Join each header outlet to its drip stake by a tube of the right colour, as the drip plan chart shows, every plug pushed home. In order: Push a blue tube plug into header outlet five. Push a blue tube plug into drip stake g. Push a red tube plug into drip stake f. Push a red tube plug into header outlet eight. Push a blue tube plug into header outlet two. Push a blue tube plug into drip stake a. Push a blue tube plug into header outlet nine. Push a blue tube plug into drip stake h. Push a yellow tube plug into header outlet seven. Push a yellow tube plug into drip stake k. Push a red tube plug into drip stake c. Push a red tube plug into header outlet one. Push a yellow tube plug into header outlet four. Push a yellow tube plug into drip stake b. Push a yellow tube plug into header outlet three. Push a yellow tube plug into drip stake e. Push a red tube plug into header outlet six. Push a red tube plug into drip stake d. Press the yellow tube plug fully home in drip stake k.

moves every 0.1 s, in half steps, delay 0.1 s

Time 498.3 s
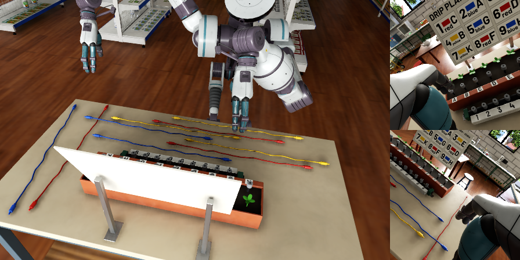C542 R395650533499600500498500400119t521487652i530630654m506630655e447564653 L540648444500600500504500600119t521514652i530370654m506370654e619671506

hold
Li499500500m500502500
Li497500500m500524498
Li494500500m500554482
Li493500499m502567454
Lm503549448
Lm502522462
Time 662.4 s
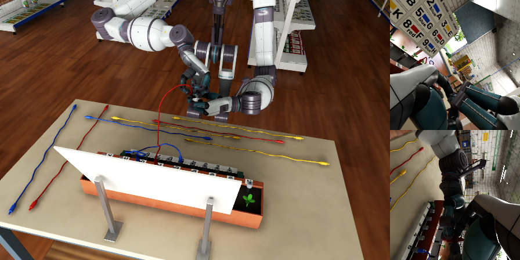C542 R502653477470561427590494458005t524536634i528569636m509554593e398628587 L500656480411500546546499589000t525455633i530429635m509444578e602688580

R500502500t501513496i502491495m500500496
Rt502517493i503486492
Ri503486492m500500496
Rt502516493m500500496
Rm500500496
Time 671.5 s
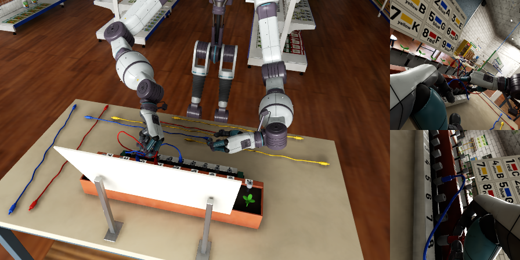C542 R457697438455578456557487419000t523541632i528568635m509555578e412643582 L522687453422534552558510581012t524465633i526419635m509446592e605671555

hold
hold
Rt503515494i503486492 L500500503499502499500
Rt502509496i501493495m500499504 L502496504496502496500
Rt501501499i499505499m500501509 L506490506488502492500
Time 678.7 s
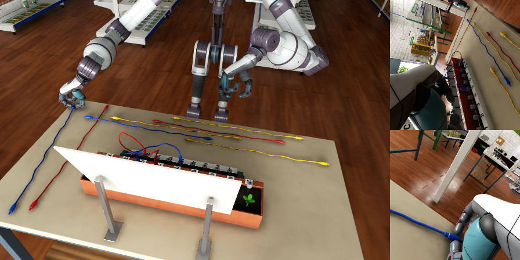C542 R356714533500600499401500512004t524540634i527575635m508555593e395662645 L543652473504576436600500506012t524465633i526419635m509446592e651655564

Rt500503500i500495501
Rt500503500
Rt500499499i500499500
Rt501504497i501496497m500500498
Rt501509495i502491495m500499496
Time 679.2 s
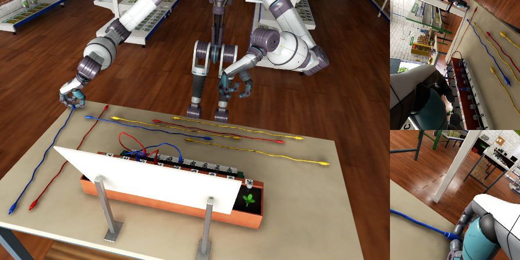C542 R357714533500600499401500512001t524542634i527572635m508555593e395662645 L543652473504576436600500506012t524465633i526419635m509446592e651655563

R501502499t501513494i502489494
R503496500m500500496
R504486498t502513495i502489495m500500496
R511470497497498497500m500500496
R518454495494496494500m500500496e486486509
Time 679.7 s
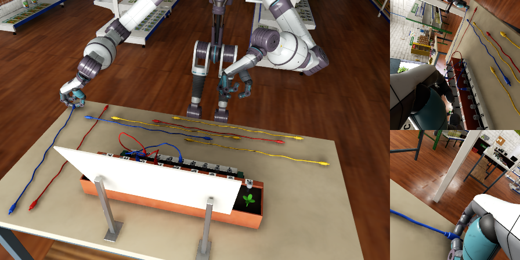C542 R357713533500600499401500512000t524545632i527570634m508554587e395662645 L543652473504576436600500506012t524465633i526419635m509446592e651655563

R523446499490490490500i502488494m500500496
R521446504486484486500
R516448510481480482500m500500496
R512452514478478479500
R509452514477476478500
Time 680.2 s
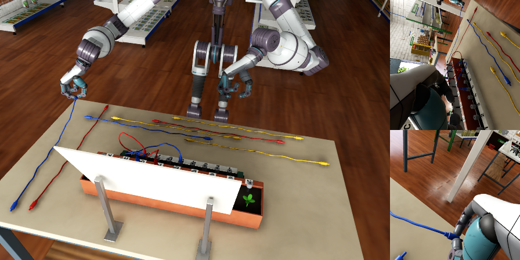C542 R363699533512598488401512499000t524545633i528570635m508554581e391658653 L543652473504576436600500506012t524465633i526419635m509446592e651655563

R510452512477476478500m500502498
R510450512477476478500
R510452512477476478500
R510452512475476477500
R509454511475476477500
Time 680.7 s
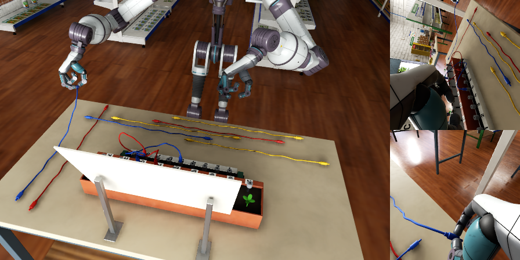C542 R367686536535590474408528473000t524545633i528570635m508556578e389654669 L543652473504576436600500506012t524465633i526419635m509446592e651655563

R509454511477476478500
R509454511477476478500
R510454510475476477500
R510456510475476477500
R509456511477478478500
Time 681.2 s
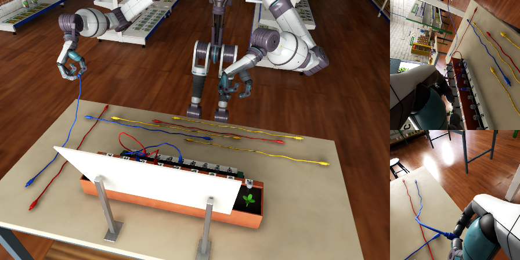C542 R371673538558574467423536447000t524545633i528570635m508556578e392656677 L543652473504576436600500506012t524465633i526419635m509446592e651655563

R510456510477478478500
R509456508477476478500
R510456507477476478500
R510458507477476478500
R512458508477476478500
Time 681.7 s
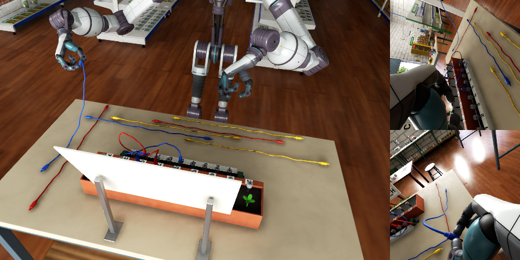C542 R375660541578554468444536425000t524545633i528570635m508556578e395660676 L543652473504576436600500506012t524465633i526419635m509446592e651655563

R512456508477476478500
R510456507477476478500
R510456507477476478500
R511456505477476478500
R514458505478476479500
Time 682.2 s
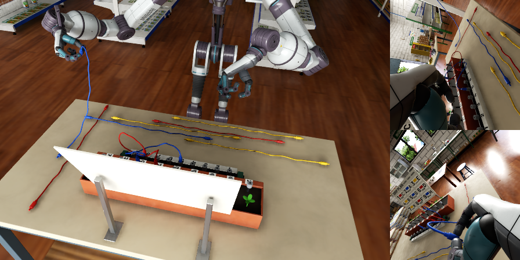C542 R379647543592531478469526409000t524545633i528570635m508556578e398664668 L543652473504576436600500506012t524465633i526419635m509446592e651655563

R514458505478476479500
R514458505478474476500 L494498503
R513458504478474476500 L486494506
R516458501478476479500 L473488511
R523464497481480482500 L464484515
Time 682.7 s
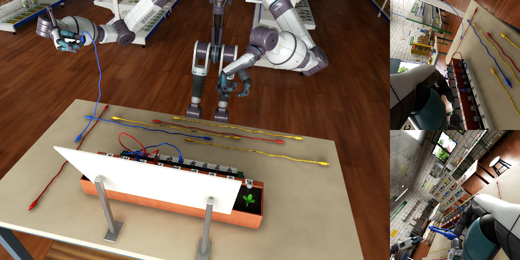C542 R383635545599509495494510401000t524545633i528570635m508556578e399667656 L541651474504576436600500506012t524465633i526419635m509446592e650656563

R539480485486484486500 L459482519
R557494472490488490500 L458482518
R575508459494494494500 L457482519
R588518448 L457480519
R592522444 L455480521
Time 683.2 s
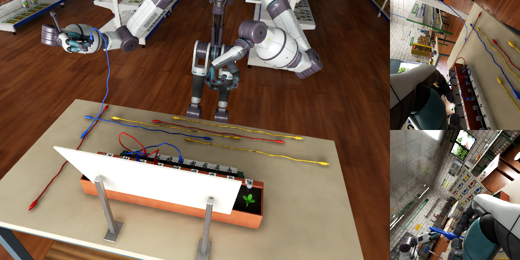C542 R397632539600500506506500400000t524545633i528570635m508556578e406672646 L530646478504576436600500506012t524465633i526419635m509446592e642657557

R592522444 L455480521
R592524444 L454480520
R592526444 L454482520
R595524444 L457480519
R595524444 L455480521
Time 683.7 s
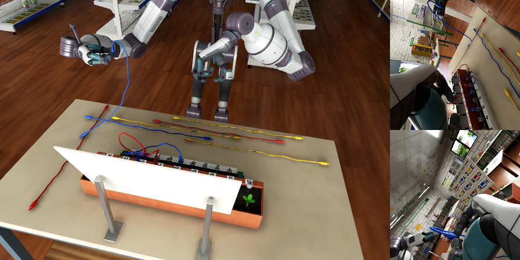C542 R422638524600500506506500400000t524545633i528570635m508556578e417680640 L518641484504576436600500506012t524465633i526419635m509446592e631657551

R592524444 L457480519
R592524444 L457480519
R592524444 L454482520
R593526443t503511495i502487492 L455482518
R593526443 L462488511
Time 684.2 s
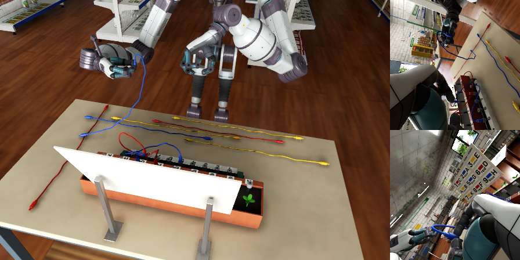C542 R447644509600500506506500400000t524545633i528570635m508556578e428686632 L506635489504576436600500506012t524465633i526419635m509446592e620657546

R593526443 L468498502
R593524443 L472508492
R592524444 L477516486
R592526444 L480522484
R592526444 L478522482
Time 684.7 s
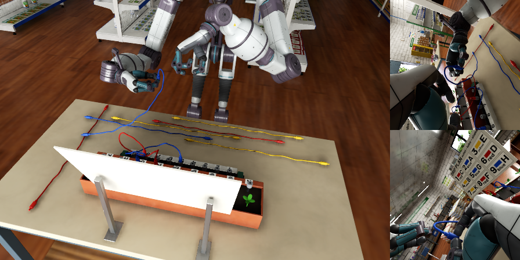C542 R472651494600499506506500400000t525545633i527570635m508556578e441689622 L498637488504577436600499506012t524465633i526419635m509446592e612656543

R588522445 L478520482
R579522451e519496474 L478520482
R560518463e502494483 L480520484
R538512478 L481518485
R518508490 L486514489
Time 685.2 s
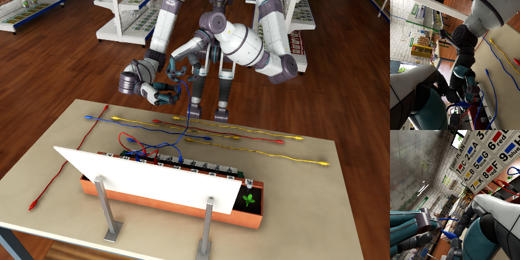C542 R493656482600500506506499400000t526545633i527570635m508556578e449689614 L493642483504577436600500506012t524465633i526419635m509446592e608658543

L490508493
hold
hold
R499500499501500499500
R500500500
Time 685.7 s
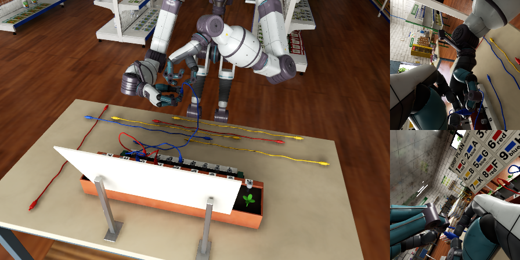C542 R494656481600500505505500400000t526545633i527570635m508556578e450689613 L491644482504577436600500506012t524465633i526419635m509446592e606658544

R500500500500500500500
hold
hold
hold
hold
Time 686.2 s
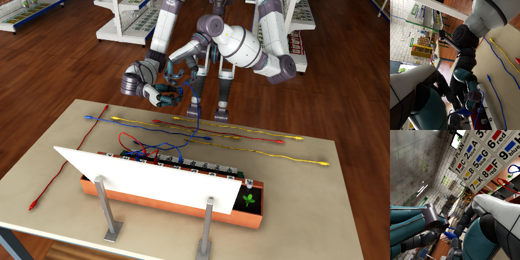C542 R494656481600499505505500400000t526545633i527570635m508556578e450689613 L491644482504576436600500506012t524465633i526419635m509446592e606658544

hold
hold
hold
hold
Rt501510496 L501508496499500504500
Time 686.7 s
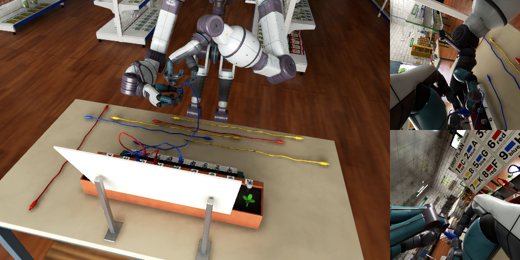C542 R494656481600499505505500400000t526545633i527570635m508556578e450689613 L491644482504576436600500506012t524465633i526419635m509446592e606658544

L501516493496500507500
L501526490493502513500
R500500500 L503530489490502516500
L503530489492502514500
L501522493493500510500m500499501
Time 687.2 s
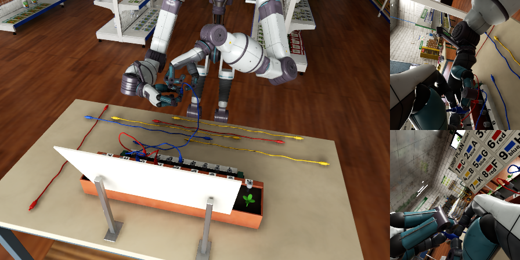C542 R494656481600499505505500400000t525545633i527570635m508556578e450689613 L491649479497573432599510505012t524465633i526419635m509446592e611663549

L501512496496500507500m499499501
hold
hold
Lm500500501
hold
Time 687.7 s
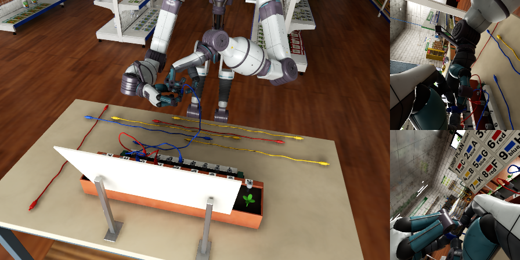C542 R494656481600499505505500400000t525545633i527570635m508556578e450689613 L491651478493572430599514505012t524465633i526419635m508445593e613666552

hold
L499502499
hold
L499502499
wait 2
Lt500499500i500501500
Lt500495500i500505500
hold
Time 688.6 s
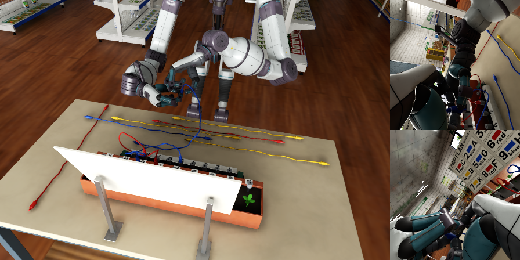C542 R494656481600499505505500400000t525545633i527570635m508556578e450689613 L491651478493572430599514505012t524465633i526419635m508445593e613666552

Li500505500
Lt500503499i500505500
Li500505500
Li500505500
Lt500501500i500505500
